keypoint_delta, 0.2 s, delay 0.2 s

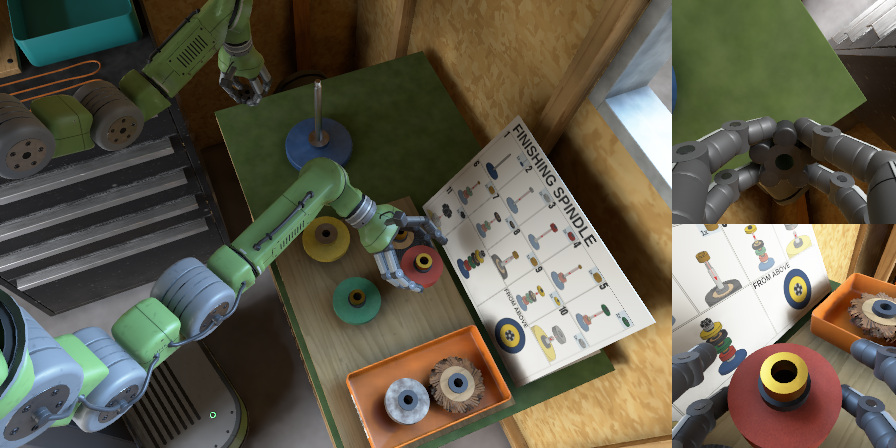R 184 963 391, 76 50 -41, -48 0 -88, 93, tips 18 -54 147, 18 55 146, -18 45 147, -18 -44 147. L -187 999 823, 0 100 0, -95 0 32, 10, tips 18 13 146, 18 -13 146, -18 -22 147, -18 23 146. Base. Camera 1073, 2 90 44, 100 -2 0

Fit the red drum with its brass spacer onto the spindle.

R486489511497500510514500512t500500500i500500500m500483499r500517498 L500500500509500497491499503t500489495i501513494m501530486r501474490 B500500500
